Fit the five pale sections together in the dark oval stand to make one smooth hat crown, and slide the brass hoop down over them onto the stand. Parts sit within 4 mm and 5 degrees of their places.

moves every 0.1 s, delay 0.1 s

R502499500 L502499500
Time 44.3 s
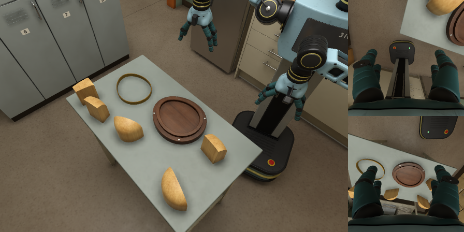C555 R524638435500600500587500451112t519434631i519566631m481566631r481434631e556587505 L590652367500600500413500549112t519566631i519434631m481434631r481566631e660619345

B501498499
B504492497
L500500501 B507483493
R498501501 B511474489
B514466486
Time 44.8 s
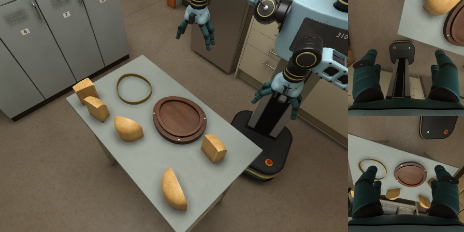C555 R520638437500600500586500450112t519434631i519566631m481566631r481434631e552587506 L585652368500600501413500550112t519566631i519434631m481434631r481566631e656619346

L498500502 B518459484
B520452481
B522447478
B524442477
B525439476
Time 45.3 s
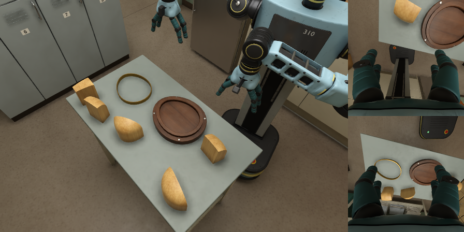C555 R490638451500600500582500443112t519434631i519566631m481566631r481434631e527587518 L550652378500600500418500557112t519566631i519434631m481434631r481566631e617619350

B526437475
B526437474
B526438474
B524440475
B523443477
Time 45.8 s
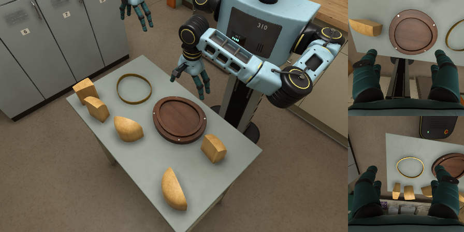C555 R459638469501600500577499436112t519434631i519566631m481566631r481434631e505587531 L512652391501600500423500563112t519566631i519434631m481434631r481566631e582619357

B522447479
B520453481
B517460484
B514467487
B511475490
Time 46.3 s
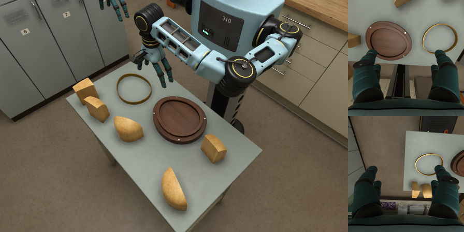C555 R433638488501600500572499431112t519434631i519566631m481566631r481434631e480587548 L480652406501600500427500569112t519566631i519434631m481434631r481566631e544619368

B507483493
B503492496
hold
hold
hold
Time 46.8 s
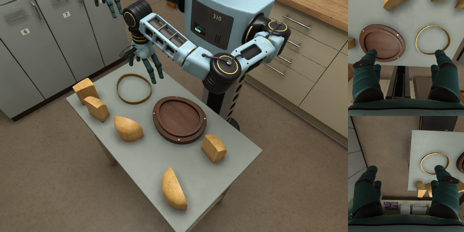C555 R429638491501600500571500430112t519434631i519566631m481566631r481434631e477587551 L475652409501600500428500570112t519566631i519434631m481434631r481566631e538619370

hold
hold
hold
hold
hold
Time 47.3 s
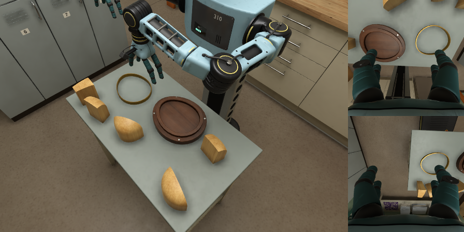C555 R429638491501600500571499430112t519434631i519566631m481566631r481434631e477587551 L475652409501600500428500570112t519566631i519434631m481434631r481566631e537619370

hold
R501502500499498499500
R500506501496493498500e494513506
R499512499492487496500e489526511
R499519495489479495500e482541514
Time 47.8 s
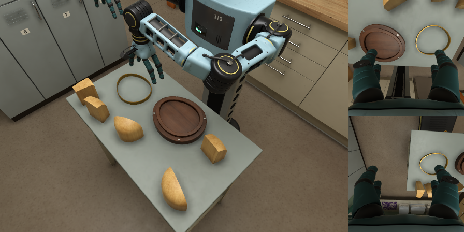C555 R429639491502600498574497433112t519434631i519566631m481566631r481434631e477588551 L475652409501600500428500570112t519566631i519434631m481434631r481566631e537619370

R499525488486470494500e475550511
R501530476484460495500e467560506
R503531463483451497500e459563495
R507529448483442500500e451563482
R511524436485435503500e445552466
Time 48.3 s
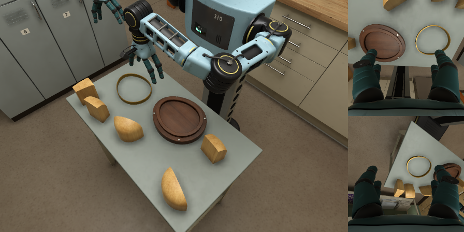C555 R429651482516597481597481484112t519434631i519566631m481566631r481434631e463612554 L475652409500600500428500570112t519566631i519434631m481434631r481566631e538619370

R515516428489431508500e444540452
R518507427493429512500
R519499431496431516500
R518493440500436518500
R516489450503443519500
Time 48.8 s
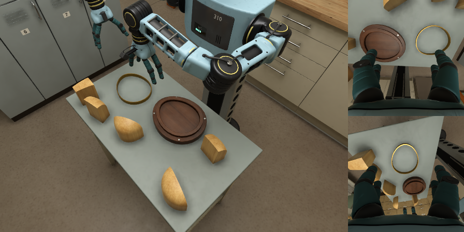C555 R435654455518598489571495570112t519434631i519566631m481566631r481434631e443625531 L475652409501600500428500570112t519566631i519434631m481434631r481566631e538619370

R512487461505453518500
R509488471505463515500
R506491481504475511500
R504494490503486507500
hold
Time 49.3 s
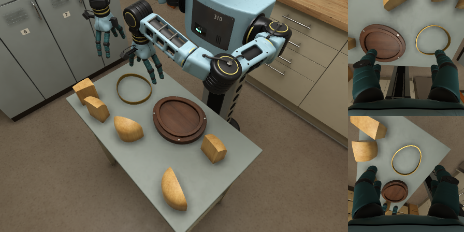C555 R437651444503600499532500595112t519434631i519566631m481566631r481434631e437627515 L475652409501600500428500570112t519566631i519434631m481434631r481566631e537619370

hold
hold
Re503476511
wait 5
Re503476511
hold
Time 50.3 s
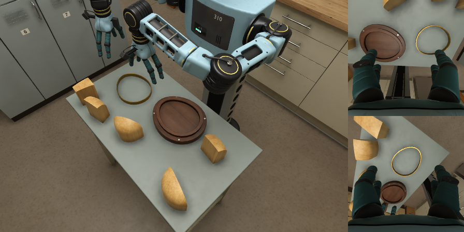C555 R438650444501600500529499596112t519434631i519566631m481566631r481434631e436626513 L475652409501600500428500570112t519566631i519434631m481434631r481566631e537619370

hold
R503503491499488500500t500508500i500492500m500492500r500508500 L505504485500495500500t500492500i500508500m500508500r500492500e509495491
R505507480500475500500t500512500i500488500m500488500r500512500 L509508468500489500500t500488500i500512500m500512500r500488500e522488480
R507513466500459500500t500511500i500489500m500489500r500511500 L514514447500482500500t500488500i500512500m500512500r500488500e533488471
R510516457500449500500t500511499i500489499m500489499r500511499 L518517432500477500500t500489500i500511500m500511500r500489500
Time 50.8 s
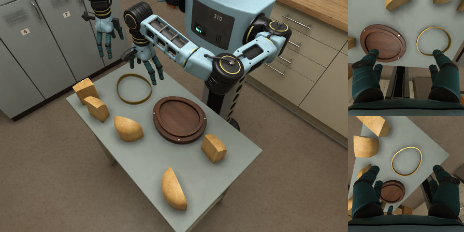C555 R438651442501600500519500598103t519441632i519560632m481560632r481440632e436621513 L476653406501600500426501567103t519559631i519440631m481440631r481560631e540618368

R511518452499442501500t500511500i500489500m500489500r500511500 L520519424500474500500t500489500i500511500m500511500r500489500
R511519451499438501500t500511500i500489500m500489500r500511500 L520520421500472500500t500496500i500502500m500502500r500498500
R511520450499437501500t500503500i500496500m500496500r500504500 L521520421499472500500t500493500i500512500m500512500r500488500
R511519450499436500500t500512499i500481499m500481499r500519499 L521521420499472500500t500496500i500504500m500504500r500496500
R511519449499437500500t500503500i500496500m500496500r500504500 L521521420499472500500
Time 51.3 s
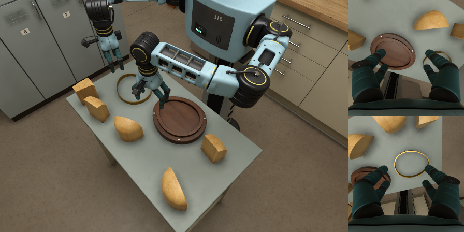C555 R441658424501600501448500585073t519456631i519545631m481545631r481455631e435624497 L483661378500600501408500539078t519546631i519452632m481452632r481548632e555618356

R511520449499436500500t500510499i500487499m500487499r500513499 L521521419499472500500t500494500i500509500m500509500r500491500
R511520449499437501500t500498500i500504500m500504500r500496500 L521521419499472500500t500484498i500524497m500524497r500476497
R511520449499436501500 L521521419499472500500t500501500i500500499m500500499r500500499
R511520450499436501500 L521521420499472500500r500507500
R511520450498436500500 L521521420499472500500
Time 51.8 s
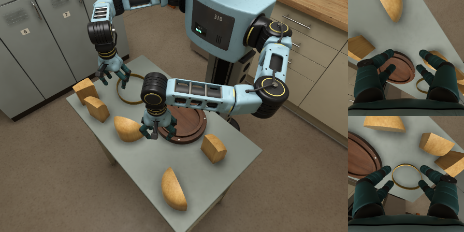C555 R445666404501600501401500517060t519462631i519538631m481538631r481462631e438626478 L491669346500600501400500502048t519533631i519470631m481470631r481530631e567622351

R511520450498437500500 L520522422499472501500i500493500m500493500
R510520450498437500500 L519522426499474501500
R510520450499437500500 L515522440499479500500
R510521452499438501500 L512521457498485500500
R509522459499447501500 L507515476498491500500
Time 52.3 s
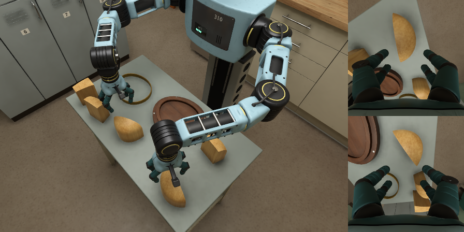C555 R449675382501600501428502431064t519460631i519540631m481540631r481460631e450627457 L499679315500600502407501464069t519543631i519457631m481457631r481543631e566625351

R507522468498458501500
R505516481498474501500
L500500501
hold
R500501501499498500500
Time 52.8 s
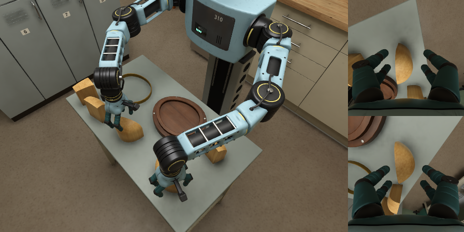C555 R452682372500600501466500406064t519460631i519540631m481540631r481460631e457628449 L500682310500600500409500459070t519543631i519457631m481457631r481543631e565626352

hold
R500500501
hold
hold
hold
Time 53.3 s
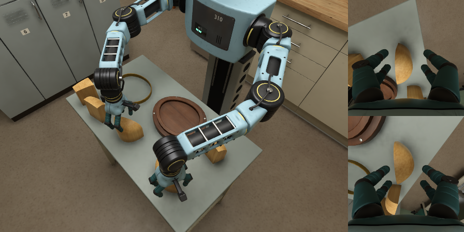C555 R452682372500600500467500406064t519460631i519540631m481540631r481460631e457628449 L500682310500600500409500459070t519543631i519457631m481457631r481543631e565626352

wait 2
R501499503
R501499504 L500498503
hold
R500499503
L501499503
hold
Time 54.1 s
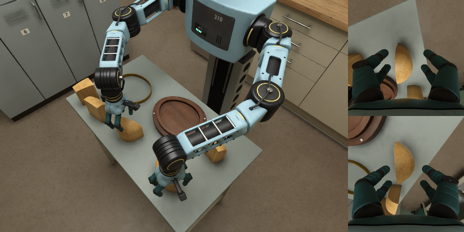C555 R452682372500600500467500406064t519460631i519540631m481540631r481460631e457628449 L500682310500600500409500459070t519543631i519457631m481457631r481543631e565626352

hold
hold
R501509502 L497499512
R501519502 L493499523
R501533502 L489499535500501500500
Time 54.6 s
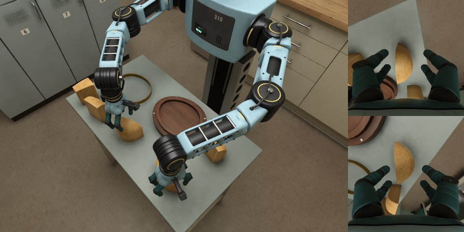C555 R452683372500600500467500406064t519460631i519540631m481540631r481460631e457629449 L500682312500600500409500459070t519543631i519457631m481457631r481543631e566626351

R501540503 L486499541
R501541502 L486499540
R501536502t500506500i500494500m500494500r500506500 L489501534
R500526502t500512500i500488500m500488500r500512500 L493509523
R500515501t500512500 L497519513
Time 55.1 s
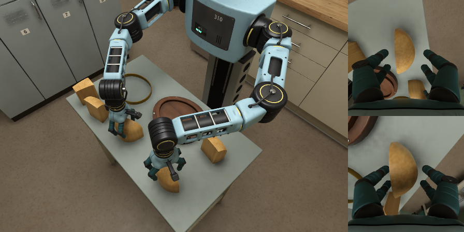C555 R452696372500600500467500406063t519461631i519540631m481540631r481460631e458634449 L495682324500600500408500460070t519543631i519457631m481457631r481543631e567627351

R501507502t500501500i500497500m500497500r500503500 L499531506
Rt500507499i500488498m500489498r500511498 L500540503
Rt500518495i500472491m500472491r500528491 L500541502
Rt500529489i500458481m500458481r500541481 L500537502t500495499i500506500m500506500r500495499
R500500501 L501525501t500489499i500512500m500512500r500489499
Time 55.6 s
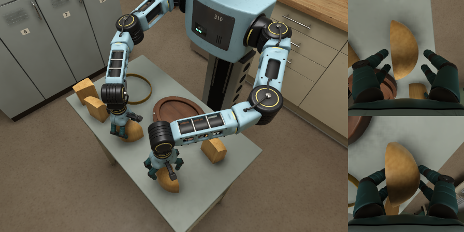C555 R452700372500600500467500406044t519470631i519530631m481530631r481470631e459636449 L494695327500600500408500460069t519543631i519457631m481457631r481543631e566633352

R500497501t500526491i500461483m500461483r500539483 L501515501t500488500i500512500m500512500r500489500
R500486501t500525491r500537484 L501507501t500497500i500503500m500503500r500497500
R500472502t500524492i500462484m500462484 Lt500493499i500511498m500511498r500488498
R501460502 Lt500482495i500528492m500528492r500472492
R501456502m500463484r500536485 Lt500471491i500543483m500542483r500458484
